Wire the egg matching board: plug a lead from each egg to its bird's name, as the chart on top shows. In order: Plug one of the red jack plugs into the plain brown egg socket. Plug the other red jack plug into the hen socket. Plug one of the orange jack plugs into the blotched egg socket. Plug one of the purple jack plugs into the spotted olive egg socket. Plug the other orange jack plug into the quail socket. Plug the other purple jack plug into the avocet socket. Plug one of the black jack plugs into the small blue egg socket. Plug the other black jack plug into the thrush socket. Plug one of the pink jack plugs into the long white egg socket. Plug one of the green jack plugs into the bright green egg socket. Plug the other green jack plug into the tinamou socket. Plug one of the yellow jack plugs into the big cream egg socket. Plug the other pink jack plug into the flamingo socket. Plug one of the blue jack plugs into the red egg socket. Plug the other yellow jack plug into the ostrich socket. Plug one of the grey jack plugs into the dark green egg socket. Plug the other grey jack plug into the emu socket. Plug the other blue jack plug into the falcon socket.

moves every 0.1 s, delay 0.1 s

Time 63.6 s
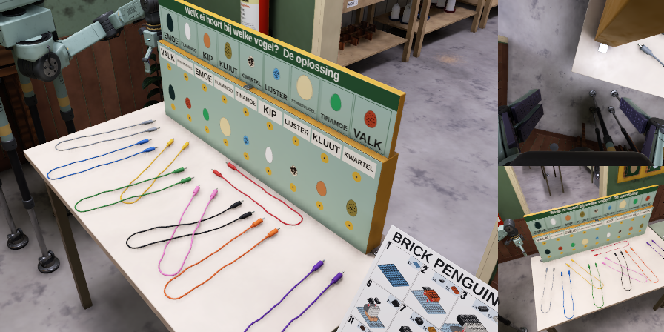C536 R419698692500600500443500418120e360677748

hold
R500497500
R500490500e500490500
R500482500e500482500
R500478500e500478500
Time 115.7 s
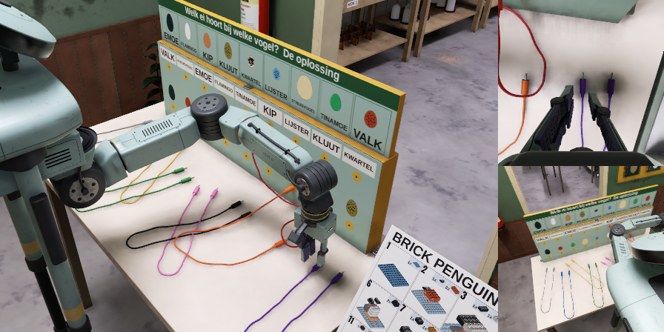C536 R542720462507599509573501432026e479659526

hold
hold
hold
R500506499
R500512499499501500500e500503501
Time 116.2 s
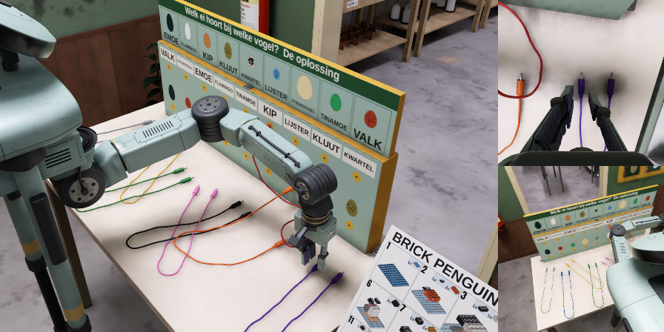C536 R542721462508599509573500431026e479661526

R500514499
R500510501
R500508500
R500505500500500500474
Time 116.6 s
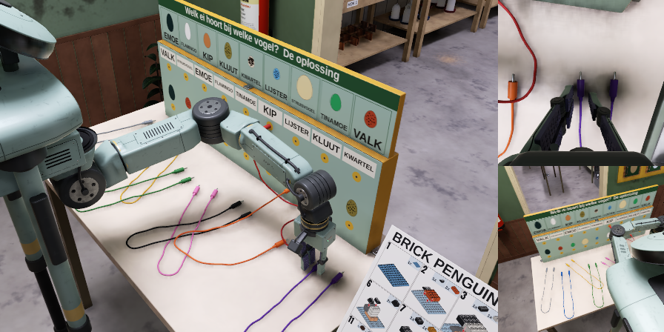C536 R542726462508599508572500431026e480662526

R500502500
R500501500
R501501500
hold
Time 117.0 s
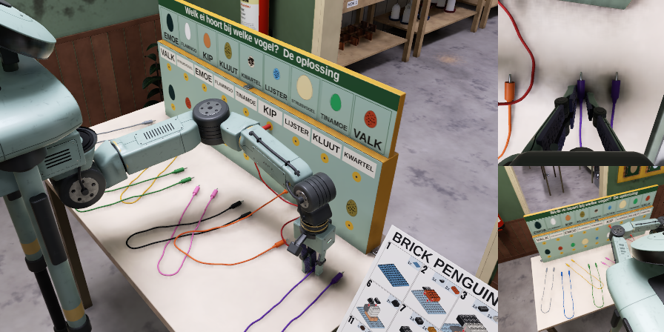C536 R542727462508599508572500431017e480663526

hold
hold
R500495501
R502488503500501500500
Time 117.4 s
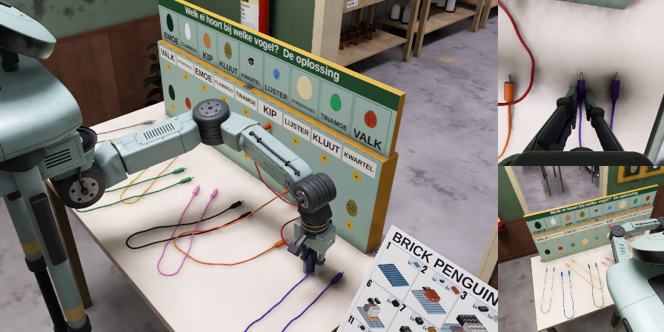C536 R542727462508599508572500431012e480663526

R506481507500502500500
R511477513500503500500
R516478521500505500500e497491503
R521481527500505500500e497492503
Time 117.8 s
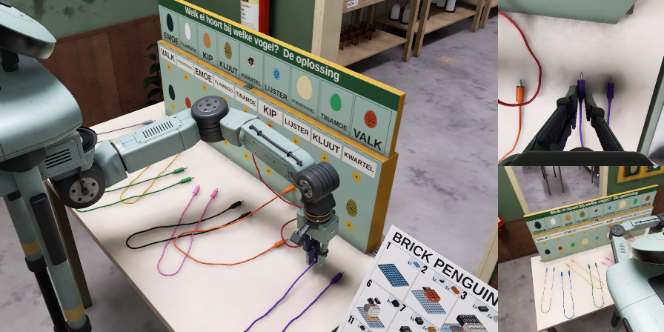C536 R545721464508599507570500429012e479661527

R522487528501505500500e498496502
R520492525501504500500e498497501
R515496518
R511499511
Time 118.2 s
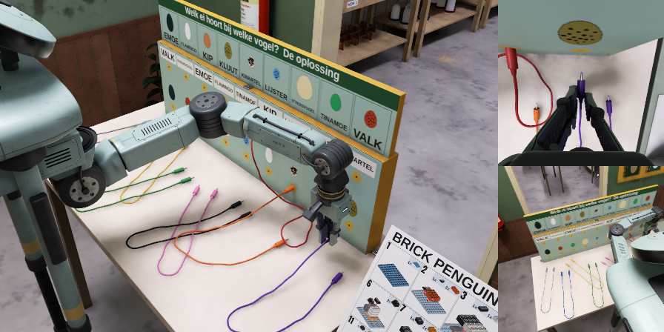C536 R553715475508599507565500424012e478659527

R506500505500501500500
hold
hold
hold
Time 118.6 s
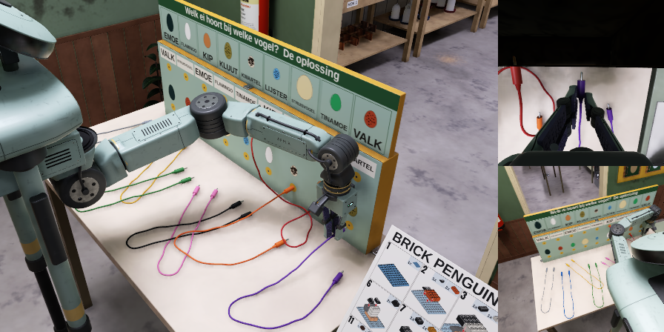C536 R556714478508599507564500423012e478659527

R502500502500499499500
R505500504
R506500505500499500500
R506500505
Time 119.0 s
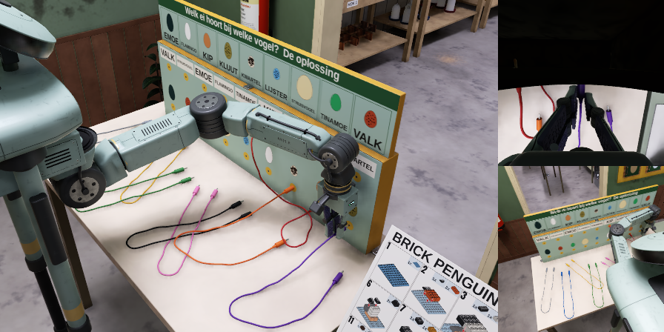C536 R558714479509599507565500424012e478659527

R504500504502500498500
R504500503503500495500
R505500504503500495500
R507499506502500497500
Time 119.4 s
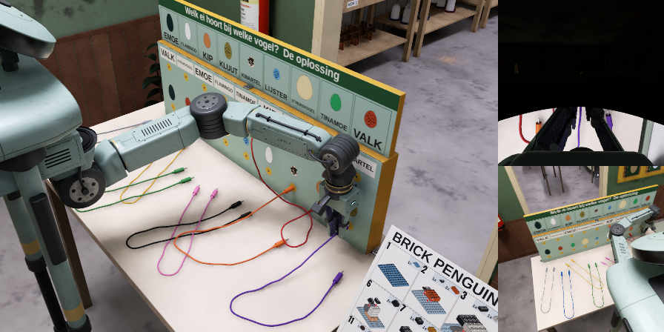C536 R559714480511599509565500424012e479659527

R509499507502500498500
R508499507
R509499508502500497500
R509499508
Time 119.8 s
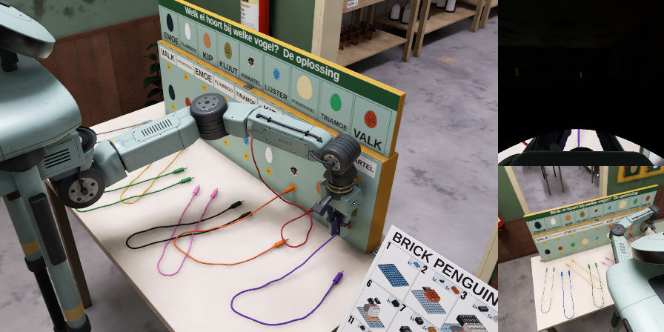C536 R560714481511599510565500424012e479659526

hold
hold
hold
hold
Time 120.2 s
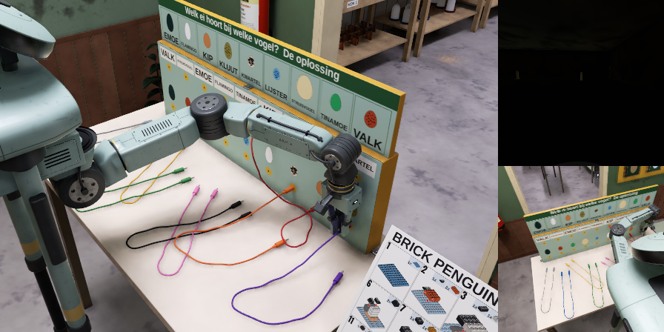C536 R561714482512599511565500424012e479659526

hold
R502500502501500498500
R499500500500500499500
R499500499
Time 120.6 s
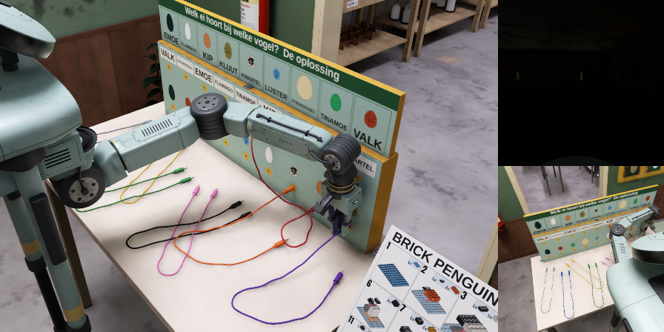C536 R561714482512599511565500424012e479659526

R499500500500499500514
R499500500
hold
hold
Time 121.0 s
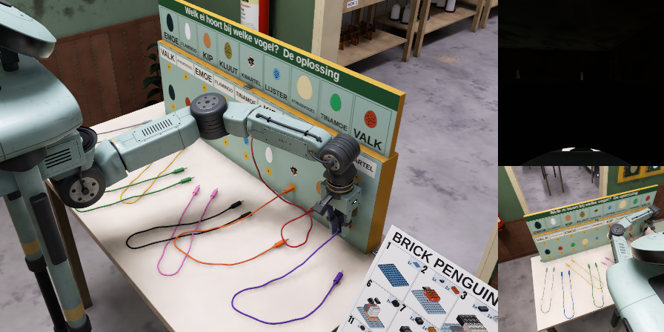C536 R560714482513599511565500424015e479659527

hold
hold
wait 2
R498493499500501501500
R494487499e497490501
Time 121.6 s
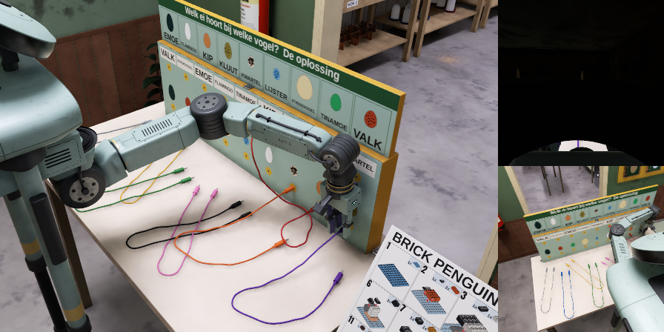C536 R560714482513599511565500424026e479659527

R483487501498502502500e491489511
R471494503497503504500
R461507505496504505500
R458517505495504506500
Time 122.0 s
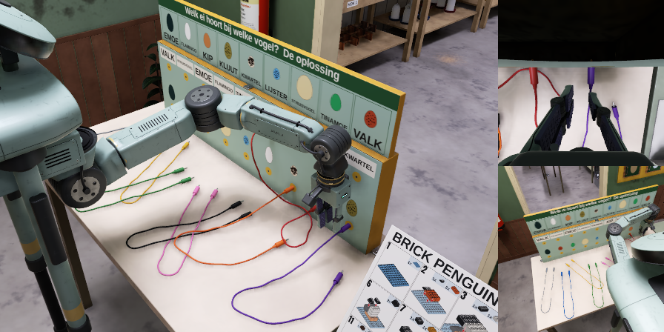C536 R552710482509599508563500422026e475656531

R464525505495504506500
R472528503496504505500e489515519
R477524501498503504500e491511514
R478516500e491506512
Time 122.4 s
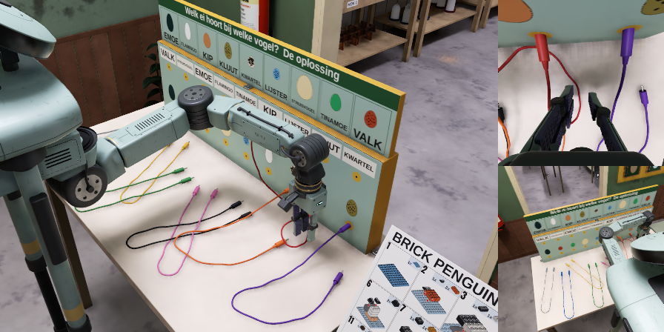C536 R538720484503600502558500419026e469661542

R477507499e490501511
R476503498
R475500497
R475500497
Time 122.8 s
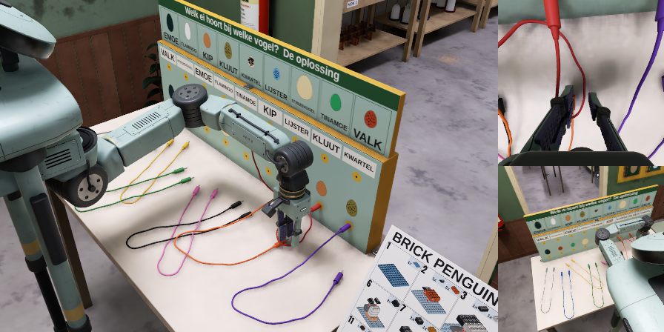C536 R528723484502600502558500418026e465663547

R479500498
R485500499
R492500499
hold
